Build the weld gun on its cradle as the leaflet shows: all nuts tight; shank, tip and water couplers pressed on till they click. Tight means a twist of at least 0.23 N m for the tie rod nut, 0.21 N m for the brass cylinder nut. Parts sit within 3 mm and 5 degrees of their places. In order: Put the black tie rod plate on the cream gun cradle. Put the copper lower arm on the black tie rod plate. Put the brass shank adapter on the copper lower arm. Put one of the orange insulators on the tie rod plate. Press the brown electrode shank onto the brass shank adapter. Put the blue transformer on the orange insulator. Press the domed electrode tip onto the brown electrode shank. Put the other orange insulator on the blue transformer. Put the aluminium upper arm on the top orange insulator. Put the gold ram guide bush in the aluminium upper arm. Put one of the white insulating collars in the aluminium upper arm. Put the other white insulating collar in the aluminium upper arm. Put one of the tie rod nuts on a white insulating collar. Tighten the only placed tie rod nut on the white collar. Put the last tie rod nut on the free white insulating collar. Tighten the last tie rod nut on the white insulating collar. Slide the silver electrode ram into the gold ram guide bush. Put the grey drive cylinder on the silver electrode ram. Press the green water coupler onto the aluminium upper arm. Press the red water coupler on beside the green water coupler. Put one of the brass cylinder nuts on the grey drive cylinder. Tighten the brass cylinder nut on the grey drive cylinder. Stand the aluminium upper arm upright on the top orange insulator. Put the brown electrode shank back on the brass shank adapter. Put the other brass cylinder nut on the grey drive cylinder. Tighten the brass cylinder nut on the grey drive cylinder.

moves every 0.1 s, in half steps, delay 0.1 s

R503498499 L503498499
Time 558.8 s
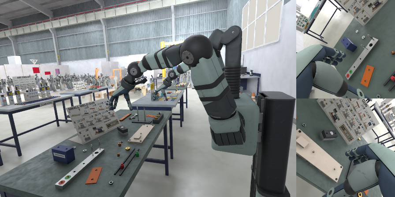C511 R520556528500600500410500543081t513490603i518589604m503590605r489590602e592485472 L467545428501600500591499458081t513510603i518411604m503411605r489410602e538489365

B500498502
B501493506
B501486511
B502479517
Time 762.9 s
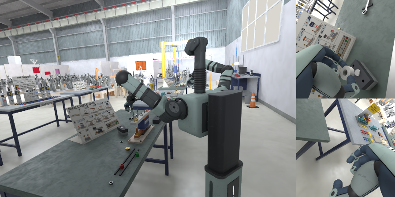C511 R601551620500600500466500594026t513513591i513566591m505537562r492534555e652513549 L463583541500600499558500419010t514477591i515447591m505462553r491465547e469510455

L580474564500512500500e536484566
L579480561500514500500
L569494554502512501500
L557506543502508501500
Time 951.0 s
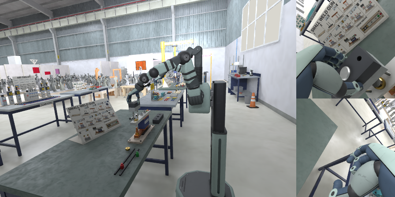C511 R525551703500600500413500549026t513513591i513566591m505537562r492534555e611513683 L473560517501600499594499466040t513487605i519435605m503435605r490435602e562485513

hold
hold
L505496498500498500500
L505498498500496500500e496500516
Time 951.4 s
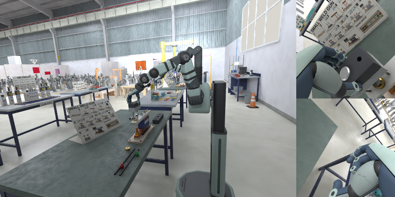C511 R525551703500600500413500549026t513513591i513566591m505537562r492534555e611513683 L473560517501600499594499466040t512487605i519435605m503435605r490434602e562485513

L504502500500496500500e491502522
L504504502e489502517
L503506499e488502514
L503506499e487504511
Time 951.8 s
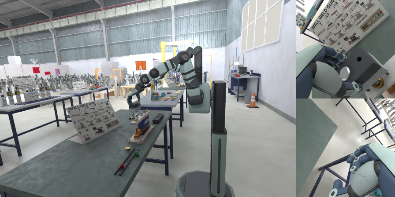C511 R525551703500600500413500549026t513513591i513566591m505537562r492534555e611513683 L473561517501600499595498468040t512487605i519435605m503435605r490434602e561485517

L504502497
hold
hold
hold
L503508499e486504513
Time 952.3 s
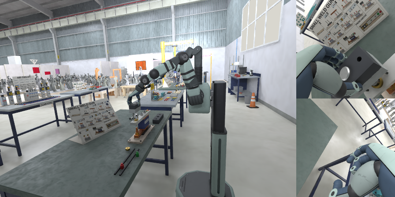C511 R525551703500600500413500549026t513513591i513566591m505537562r492534555e611513683 L473562517501600499595498468040t512487605i519435605m503435605r490434602e560485518

L503522499e477508522
L503538499t504458483i498524493e471510517
L503548499e470512505
L504550497
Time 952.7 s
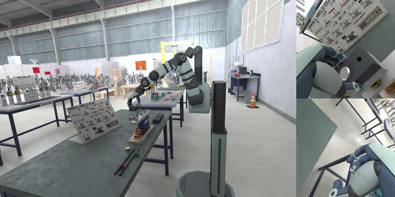C511 R525551703500600500413500549026t513513591i513566591m505537562r492534555e611513683 L473568517501600499595498468040t512487605i518435605m503435605r490434602e557486521

L504546497
L503534499
L503520499
L503508499
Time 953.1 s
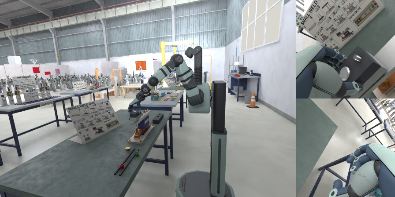C511 R525551703500600500413500549026t513513591i513566591m505537562r492534555e611513683 L474578517502600499595498468040t512487605i517435605m503435605r489435602e552489521

hold
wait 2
L503500499t501477495i500513498m500507499r501503499
Lt500499500i500500501m500501500r500500501
Lt500501500i500499500m500499500r500499500
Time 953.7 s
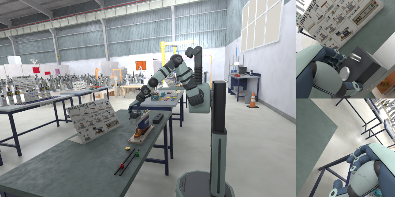C511 R525551703500600500413500549026t513513591i513566591m505537562r492534555e611513683 L474579517501600499595499468041t513488605i517435605m503435605r490434602e551489521

hold
L503498499t500500499i500500499m500499500r500499500
Li500499500m500499500r500498500
Lt500504500i500495500m500495500r500495500
L501494498t500508500i500491500m500492500r500493500
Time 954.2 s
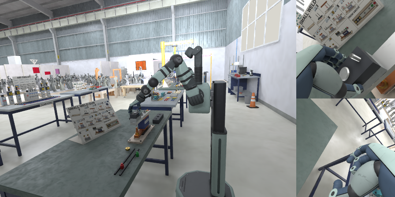C511 R525551703500600500413500549026t513513591i513566591m505537562r492534555e611513683 L474579517501600499595498468046t512490604i517432605m503432606r489432603e551489521

L501474498t500506500i500493500m500494500
L504456497t500501500i500498500m500498500r500498499
L504458497i500501500m500501500r500501499
L503472499t500498500i500503500m501502500
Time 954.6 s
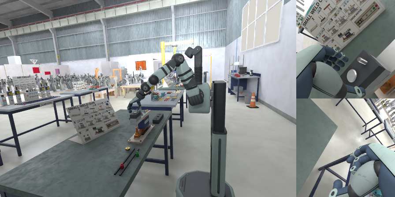C511 R525551703500600500413500549026t513513591i513566591m505537562r492534555e611513683 L474573517501600499595499468058t512495604i517425605m503426606r489427602e554488521

L501486498
hold
L501508498
L502514496
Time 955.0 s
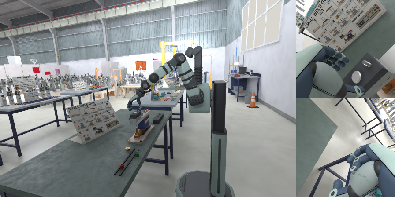C511 R525551703500600500413500549026t513513591i513566591m505537562r492534555e611513683 L474571517501600499595498468054t512494604i517428605m504428606r489427602e556487521

L502510496
hold
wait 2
Li500499500m500501499
Lt500503501i499495501m500510497r500506499
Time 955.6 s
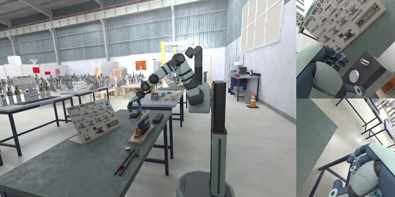C511 R525551703500600500413500549026t513513591i513566591m505537562r492534555e611513683 L474573517501600499595498468054t512494604i517428605m504428606r489427602e554487521

Lt500510500i497489500m500525484r500520492
Lt500514499i496487499m501530470r501534474
Lt501513498i497490498m501523467r502531463
Lt500508499m501511477r502516465
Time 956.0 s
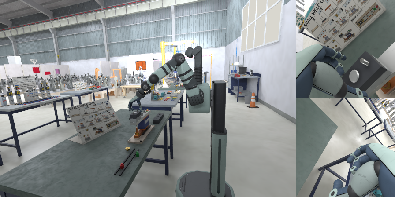C511 R525551703500600500413500549026t513513591i513566591m505537562r492534555e611513683 L474573517501600499595498468057t512505604i514414605m504457582r490457584e554487521

hold
Lt500501500m500501494
Lm500500496r500500497
hold
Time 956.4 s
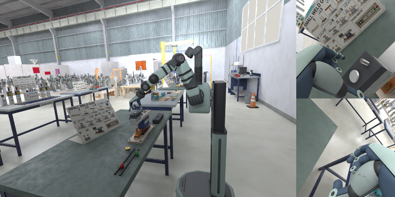C511 R525551703500600500413500549026t513513591i513566591m505537562r492534555e611513683 L474573517501600499595498468060t512511603i513413605m505464564r492466557e554487521

hold
L505480482500490500500t500497501i500503501
L505462464500478500500t500494501i500507499e513494527
L507464452500468500500t500492500i499509495e504500545
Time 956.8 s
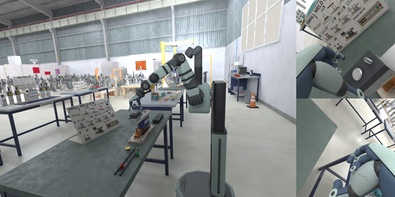C511 R525551703500600500413500549026t513513591i513566591m505537562r492534555e611513683 L474570515501600499596498473057t513509604i513415605m505464563r492466555e556487521

L508480446500462500500t500491496i500509490e492506546
L506502440500460500500t500490490i500509487e482512536
L504526435500458500500t500490487i501509491e476514521
L505548429500454500500t500490490i500509496e467516508
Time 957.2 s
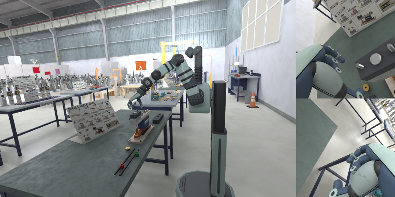C511 R526551703500600500413500549026t513513591i513566591m505537562r492534555e611513683 L475568503502600499600498501037t513496598i513430594m505464563r492466555e555488530

L506562422502450501500t500490495i500503499
L509568421501448503500i500504500
L509568421499448502500i500504500
L508568423500450500500t501497500
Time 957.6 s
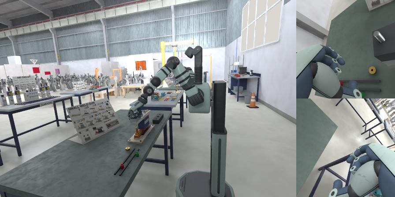C511 R525551703500600500413500549026t513513591i513566591m505537562r492534555e611513683 L476581486501600500592499538023t513485591i513436592m505464563r492466555e547492530

L505568424500450500500i500502500
L506570427500452500500e443542475
L505574433497456501500t499501499i500502499e444548473
L506582445499462502500t500495499i501507498m500500498r500500498e443556475
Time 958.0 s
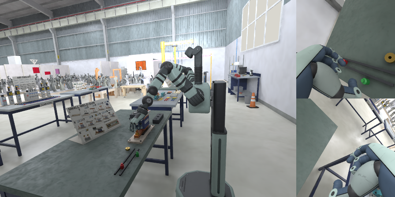C511 R525551703500600500413500549026t513513591i513566591m505537562r492534555e611513683 L477596470501600500572499569019t514483591i514439592m505464563r492466555e535500525

L506586458500470500500t500499500i500501500m501500500r499500500
L504576471500480500500i499498501r500500501
L503560477500486500500i499496501m500500501r500500501
L502534488
